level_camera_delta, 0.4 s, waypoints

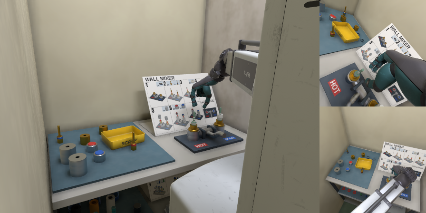R 180 260 939, 0 100 0, -79 0 61, 31, tips 15 25 122, 24 71 123, 6 70 123, -9 31 78, -18 32 70. Base. Camera 433, 1 28 96, 100 -2 0

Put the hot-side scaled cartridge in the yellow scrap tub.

R479503489500500500501t500500500i500500501m500501500r500500499l500500500 B500500500
